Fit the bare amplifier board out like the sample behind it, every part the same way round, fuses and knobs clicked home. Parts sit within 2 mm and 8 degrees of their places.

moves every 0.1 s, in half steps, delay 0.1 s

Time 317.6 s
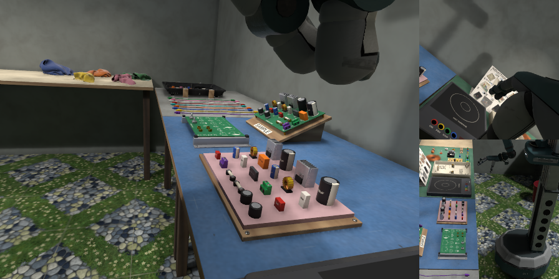C519 R499501269546588513587452515096t515488623i521606624m504606625e479385261

hold
Rm500498500
Ri498500500m500481499
Ri496500500m500456485
Ri495500500m501444462
Rm502457456
Ri498500500m502481468
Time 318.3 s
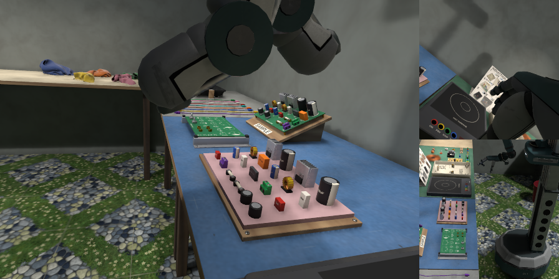C519 R499501269546588513587452515076t515488623i517605624m505554601e479385261

hold
Rm501498493
Rt500501500i499499500m500500495
Rt500511501i499489501
R502498499t500514501
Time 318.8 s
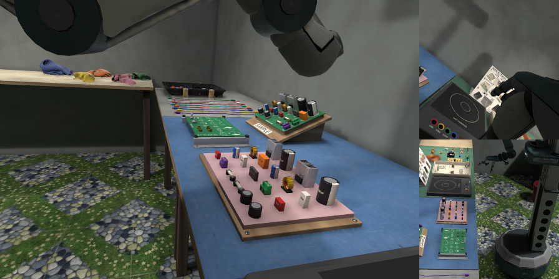C519 R499501269546588513587452515067t515491624i515602625m506544575e479385261

Rt500515501i500485501
R500498500t500513500i500487500
Rt500513500i500487500
Rt500513500i500489500
Rt500512500i500488500
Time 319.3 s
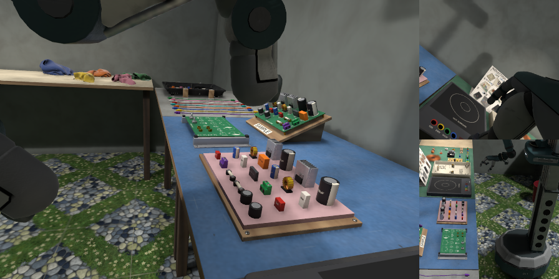C519 R499500269546588513587452515035t515512624i515581625m506544575e479384261

Rt500510500i500488500
Rt500509500i500488500 B500500502
Rt500509500i500489500 B502500506
Rt500509500i500495500 B504500513
Rt500500499 B505500521
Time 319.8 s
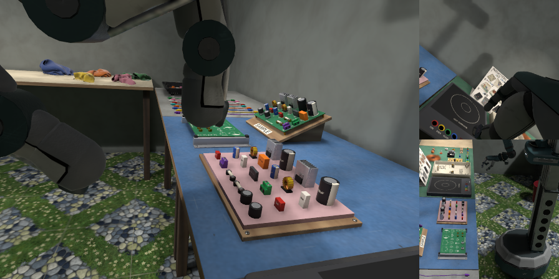C519 R499500271546588513586452516012t515527625i515564626m506544574e479384262

R503500501t501513496i502485495m500500498 B506500528
Rt500503500i500498500m500499500 B508500534
Rt501515496i502486495m500500499 B510500540
R501500502t503527489i505476488m500500497 B512500546
Rt500502500i500497500m500501500 B513501552
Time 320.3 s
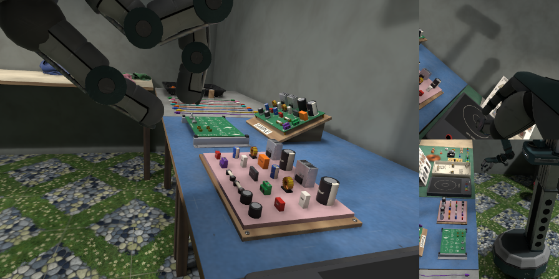C519 R499500284544588519584452526000t516538622i517554622m506543573e480384271

Rt501509497i502492497m500500498 B515501557
Rt499490503i498512504m500500502 B516501562
B517501566
Rm500500502 B517501571
R498500501 B519501574
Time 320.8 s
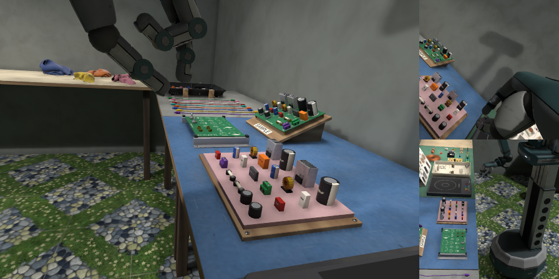C519 R495500310539588528576452544004t515533624i516560625m506544574e479384293

B520501577
R500500500500500500500 B521502582
B521502585
R498500501 B521502585
B521502585
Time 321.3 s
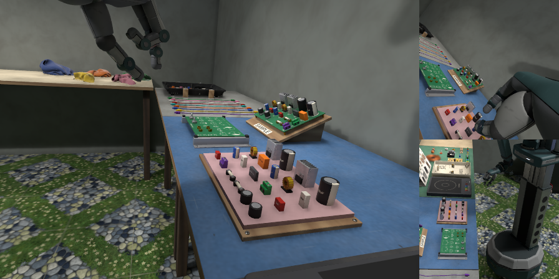C519 R480500342529588538560452564007t515531624i515562626m506544574e470384320

Rt500501500 B522502586
B522502587
B522502586
B522502586
B522502584
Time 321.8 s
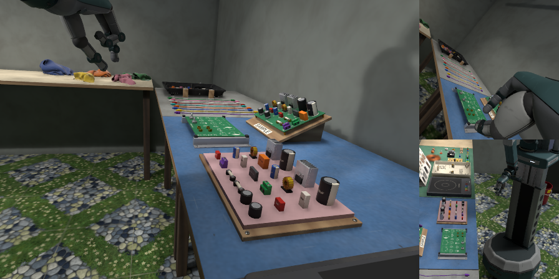C519 R455500369515588545536452580006t515531624i515562626m506544574e453384345

B521502583
B520502580
B519502577
B518502573
B518502569
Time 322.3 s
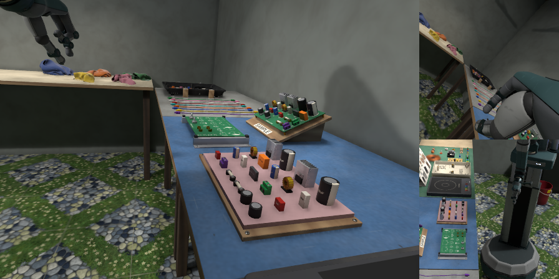C519 R422500387500588548509452587006t515531624i515562626m506544574e425384365

B517502564
B515502560
B513501555
B513501551
B512501545
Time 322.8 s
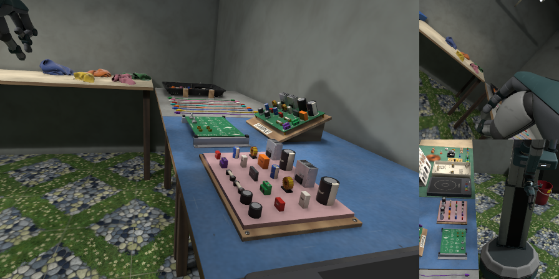C519 R397500393490588547490452587006t515531624i515562626m506544574e405384373

R501500502 B510501539
B508501533
B506501526
B504501520
R502500499 B503501513
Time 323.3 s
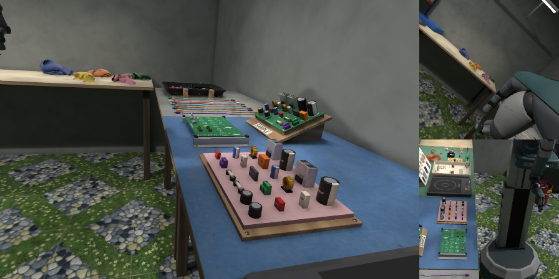C519 R384500394485588545480452586006t515531624i515562626m506544574e394384375

B501501507
hold
hold
hold
R501500502
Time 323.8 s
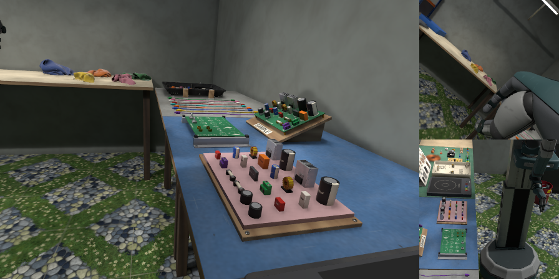C519 R383500394484588545479452585006t515531624i515562626m506544574e393384375

hold
hold
B500500500
R503500501500500500500
R511502507498504501500
R526504515497508499500
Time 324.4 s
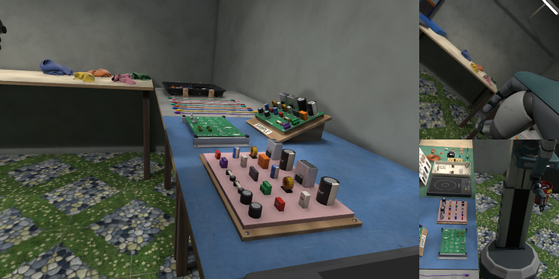C519 R384501395485588545480453586006t515531624i515562626m506544574e394384375

R543504524497514499500
R561506531496518499500
R577506536493524498500
R597508540491528499500
R615508538489532499500
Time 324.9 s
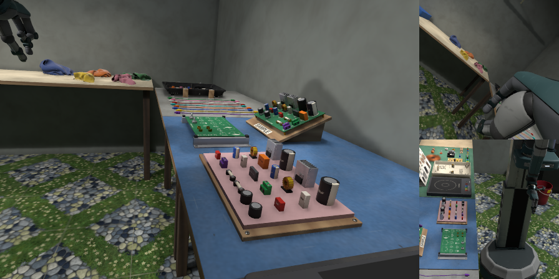C519 R398502402492590543493456590006t515531624i515562626m506544574e404382376

R633506534489536499500
R652504526487540500500
R667502515488544502500
R679500501486546502500
R690498484486548502500
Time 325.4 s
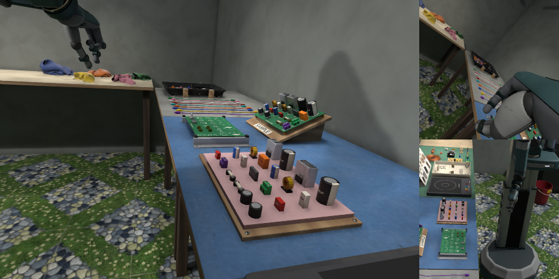C519 R436504409505594534526466590006t515531624i515562626m506544574e428377372

R695496466487548504500
R696492444487550504500
R694488424487550506500
R686484406488548508500
R675482390488548508500
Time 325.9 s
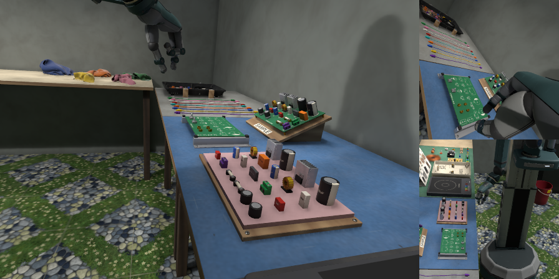C519 R484502396510598519564479574006t515531624i515562626m506544574e454370356

R660480376490546508500
R643478369490544509500
R624478365492540509500
R604478367494536508500
R585480373494532506500
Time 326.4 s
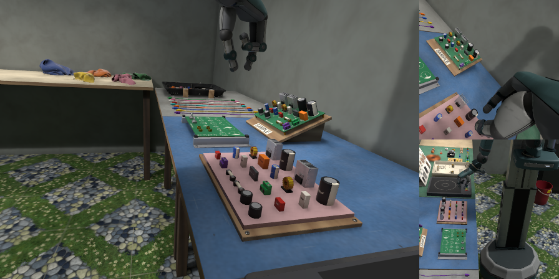C519 R521497365506600508589491545006t515531624i515562626m506544574e468364334

R570480385496528506500
R553484399496524506500
R538486416497520505500
R526490439497514503500
R517494461499508503500
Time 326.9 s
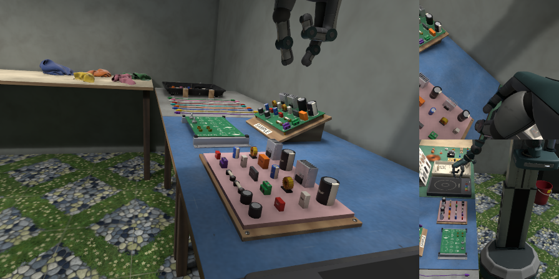C519 R536493339502600504597497523006t515531624i515562626m506544574e472361317

R506498479
R501498491
hold
R500500500500500500500
hold
R500506500
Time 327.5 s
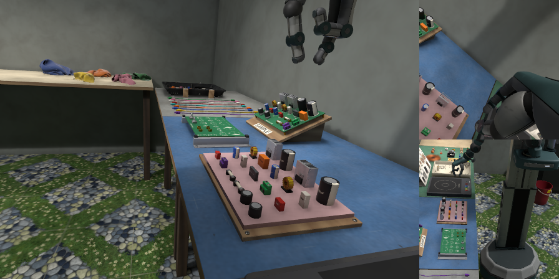C519 R537492336501600503598498521006t515531624i515562626m506544574e472361316

R500516500e500516500
R500528500e497530499
R500542500e500542500
R500552500e507548502
R500552500e507548502
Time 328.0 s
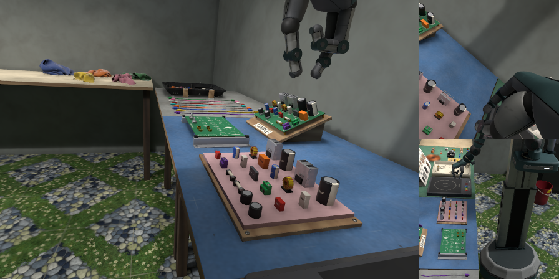C519 R537498336501600503598498521006t515531624i515562626m506544574e473367316

R500544500e502544499
R500540500e498542501
R500540500e497542499
R500542500e500544500
R500542500e500542500
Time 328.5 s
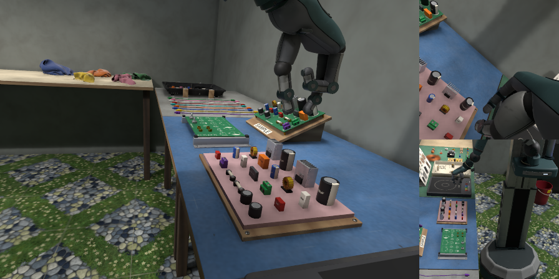C519 R537512336501600503598498521006t515531624i515562626m506544574e473381316

R500542500e500542500
R500542500e500542500
R500540500e498540501
R500536500e496538499
R500528500e491532497
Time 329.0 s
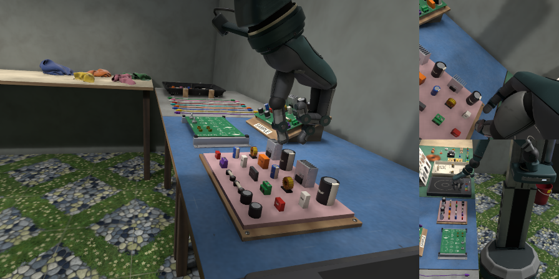C519 R537522336501600503598498521006t515531624i515562626m506544574e473390316

R500516500e493520498
hold
hold
hold
hold
